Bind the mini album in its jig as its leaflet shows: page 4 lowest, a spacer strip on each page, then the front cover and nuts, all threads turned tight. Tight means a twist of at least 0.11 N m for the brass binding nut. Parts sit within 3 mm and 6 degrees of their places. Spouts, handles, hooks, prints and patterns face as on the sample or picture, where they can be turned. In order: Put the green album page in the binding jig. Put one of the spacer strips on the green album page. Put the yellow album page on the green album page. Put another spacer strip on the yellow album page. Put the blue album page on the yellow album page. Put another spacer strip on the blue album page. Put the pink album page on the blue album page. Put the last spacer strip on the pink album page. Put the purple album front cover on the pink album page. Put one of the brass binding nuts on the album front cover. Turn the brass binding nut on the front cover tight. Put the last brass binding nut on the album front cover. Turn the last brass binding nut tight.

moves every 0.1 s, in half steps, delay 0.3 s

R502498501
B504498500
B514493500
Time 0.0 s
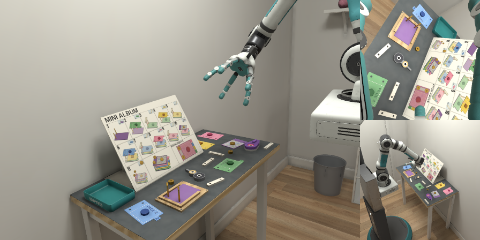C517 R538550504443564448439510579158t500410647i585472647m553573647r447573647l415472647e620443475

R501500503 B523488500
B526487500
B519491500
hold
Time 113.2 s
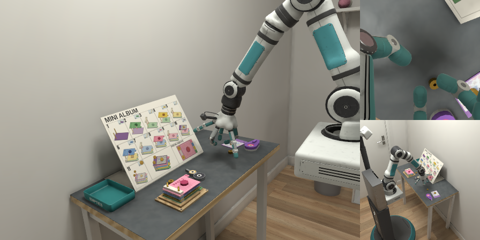C517 R533617541477596515580510559042t500471633i613463629m517523632r483523632l388463629e600480490

R540498572479590495500
R542500574481588493500
R544506579484582492500
R545518582484572490500
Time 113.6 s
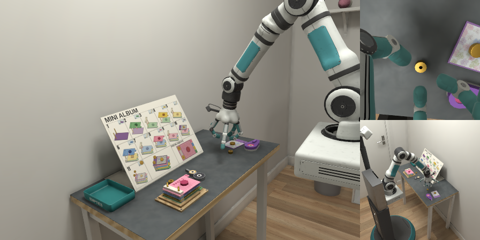C517 R541617556489599509599512494042t500471633i613463629m517523632r483523632l388463629e598483499

R537538568488552492500
R528552548494532494500
R515548524498516495500
R507534509
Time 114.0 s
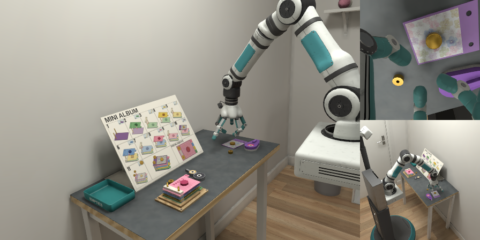C517 R550622573498600501583502444042t500471633i613463629m517523632r483523632l388463629e596490512

R502516501
hold
R501500498
hold
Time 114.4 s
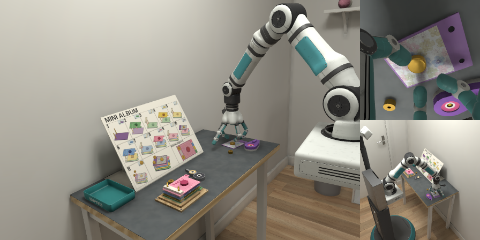C517 R552630576501600499578499438042t500471633i613463629m517523632r483523632l388463629e593495517

hold
hold
R501498498
hold
R501498498
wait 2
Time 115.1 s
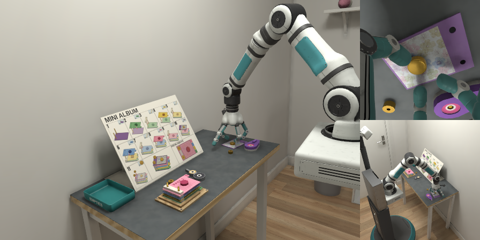C517 R552630576500600500578499438042t500471633i613463629m517523632r483523632l388463629e593495517

R503508499
R503518499501502503500
R503522499
R503520499
R503512499
hold
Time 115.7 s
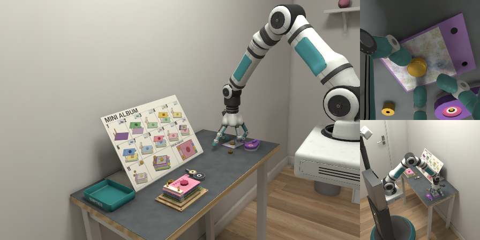C517 R552633576500600500578500437042t500471633i613463629m517523632r483523632l388463629e592496518

R500498500
hold
Rt500502500m499499500r501499500
Rt500506500m497496500r503496500
hold
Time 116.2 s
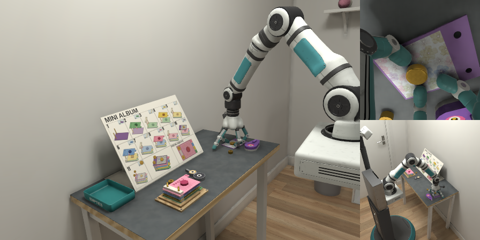C517 R552635576499600500578501437042t500471633i613463629m517523632r483523632l388463629e592497519

Rt500505500m497496500r503496500
Rt500504500m497496500r503496500
Rt500504500m497496500r503496500
Rt500504500m497496500r503496500
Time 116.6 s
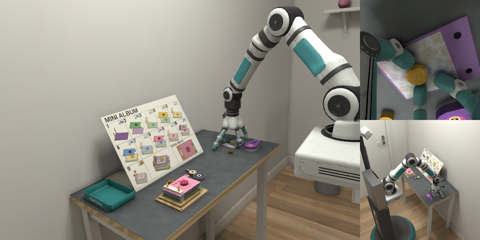C517 R552635576499600500578501437032t500477633i613463629m515520632r486520632l388463629e592497519

Rt500504500m497496500r503496500
Rt500499500m497496500r499500500
Rm497496500
Rm497496500r499500499
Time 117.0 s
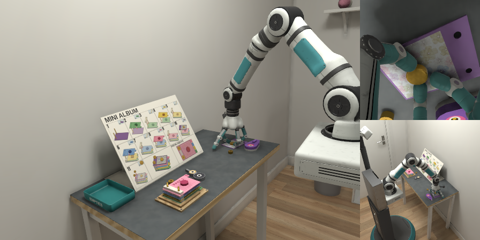C517 R552635576499600500578501437023t500481633i613463629m511515633r489516633l388463629e592497519

Rt500502499m500500499r501499499
Rt500504498i498501502m499499499r502497499l501500501
Rt500506497i496502504m499499498r503496498l503501503
Rt500504498i494502505l505502505
Ri494502505r502497498l506502505
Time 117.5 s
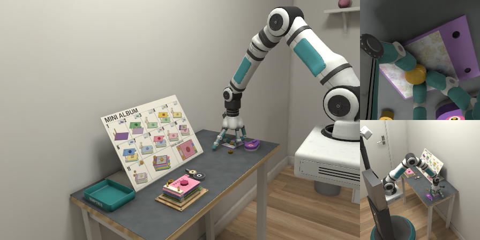C517 R552635576499600500578501437021t500480633i612463629m509512632r488516632l388463629e592497519

Ri494502505l506502505
Ri494502505l506502505
Ri494502504l506502504
R503496499i494502504m499498499l506502504
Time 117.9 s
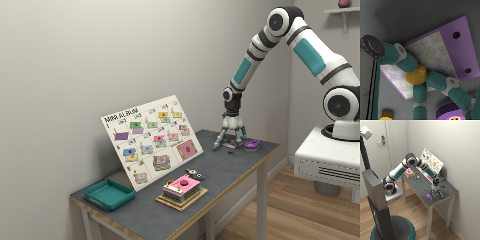C517 R552635576499600500578501437020t500481633i606466634m509512632r489516633l393465634e592497519

R503486499i494502504l506502504
R501470498500498500500i493502504l506502504
R496444492502492501500i494502504l506502504
R491424482503486503500
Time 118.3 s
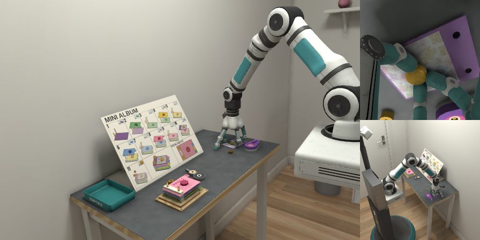C517 R552634576499600500578501437020t500481633i601467638m509512632r489516633l399467638e592496519

R484418462509470505500
R473424444514452507500
R462448427520432509500
R455472416522420510500i499500500m499498498r502495497l502501501
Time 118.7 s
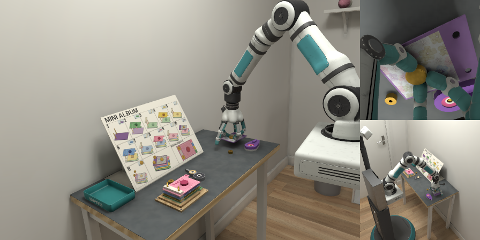C517 R551622574498600502583503444020t500481633i595469643m509512632r489516633l405469643e597488509

R453490411523416506500t500504497i498500501m499497498
R453496411525414507500i498501501l503501501
R453500411524414504500i497501501l503501501
R455500412523414500500
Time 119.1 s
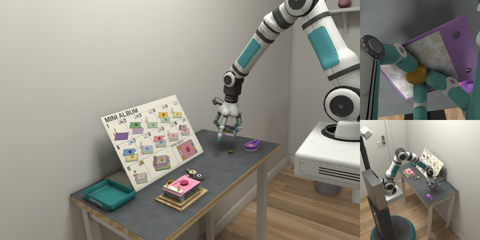C517 R542612558487598514599514494020t500481633i593470643m509512632r489516633l407470643e601480494

R453498411520414497500i498501501
R452498413517414493500
R452498413516414491500
R450498412517414489500
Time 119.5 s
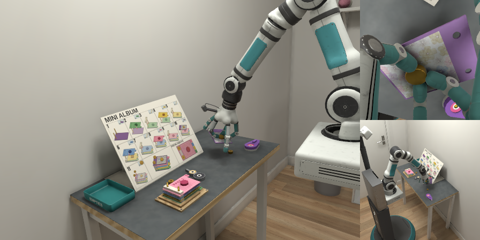C517 R531612538475595519581510558020t500481633i590471645m509511632r489516633l410471645e603477485

R450498412515414488500
R450498412514412486500
R452498415511412481500
R452498415508414477500
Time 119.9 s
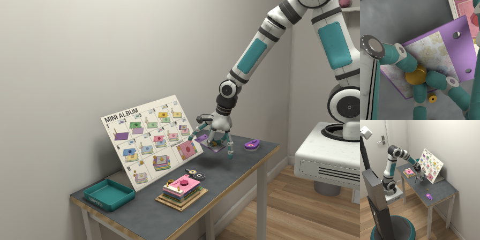C517 R520612519471595514530495595020t500481633i590471645m509511632r488516633l410471645e600478481

R450498414506414477500m498499499r502494496l501500501
R450498414504414476500
R449498410500420475500
R446498407500428477500
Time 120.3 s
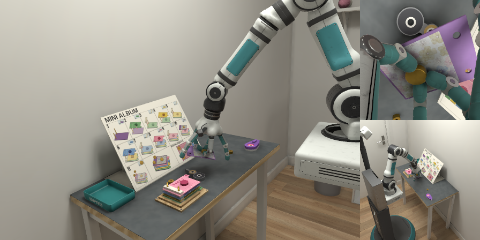C517 R510612500479598506465487593020t500481633i590471645m509511632r488516632l410471645e592480477

R449502412498448482500
R457506423498468487500
R471512445498484493500
R484516469t500503498m500499500r502496497l499500499
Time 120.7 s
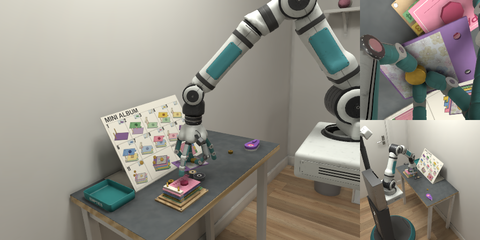C517 R498612480496600500419497558020t500481633i590471645m509512632r488515632l411471645e579487472

R494510487i502499499l498499499
R499502496499500502500i503499498l497499498
Rl497499498
hold
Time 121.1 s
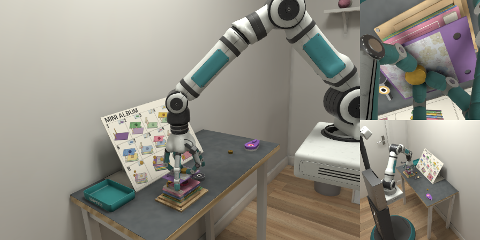C517 R492616469501600500413501549020t500480633i590471645m509512632r488515632l411471645e573491469

hold
hold
R503496503
R505496504
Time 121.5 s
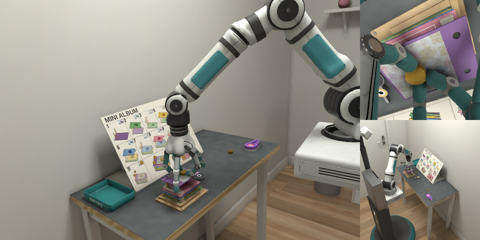C517 R492616469501600499413501549020t500480633i592470643m509512632r488516632l408470643e573491469

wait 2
Ri501499500l499500500
hold
R500500500
R500506500499498502500
R501508498
R503506499
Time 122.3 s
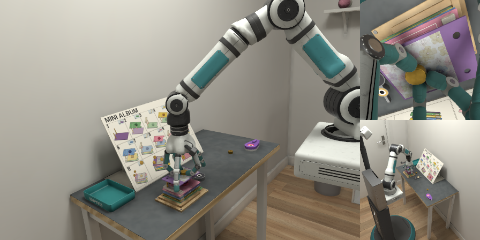C517 R493616469501600499413501549020t500480633i594469643m509512632r488516632l407470643e573491469

hold
hold
hold
hold
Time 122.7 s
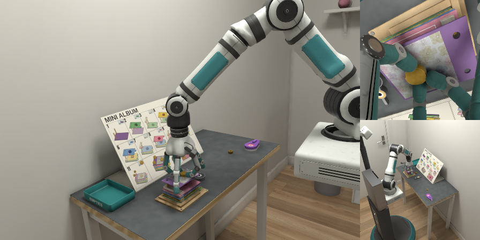C517 R492617469500600499413500548020t500480633i594469643m509512632r488516632l407470643e572491469

R502500501
R502506501
R504508501
R504504501
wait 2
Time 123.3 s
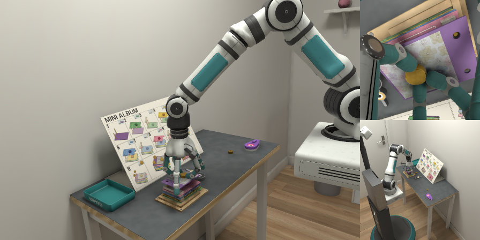C517 R492619469500600499413500549020t500480633i594469643m509512632r488516632l407470643e572492469

R503504499
R503510499
R502512501
R504508501
R504504501
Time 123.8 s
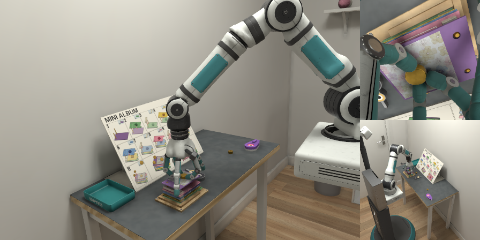C517 R492620469500600499413500549020t500480633i594469643m509512632r488516632l407470643e571492469

hold
hold
hold
Rt500501500m499500500r501498499
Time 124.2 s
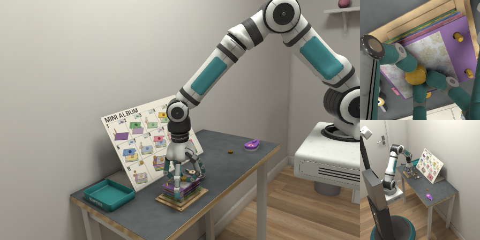C517 R492622469500600499413500549020t500480633i594469643m509512632r488516632l407470643e570493469

R502496501t500501500m500499500r500499500
R502494501t500499500m500501500r500501500
R502492501m501501500r499501500
R503486499t500499499
R503478499500498500500t500498500m501502500r499501500
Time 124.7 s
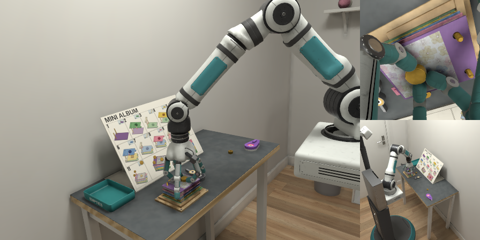C517 R492622469500600499413500549021t500480633i594469643m509512633r488516633l407470643e570493469

R504472501500484500500t500495500i502499499m503505500r497504500l498499499
R502470501500468500500t500492500i511497493m507510500r495507500l489497493
R502468501500454500500i513496491l487496492
R502468501500450500500i512496491r498504500l487496491
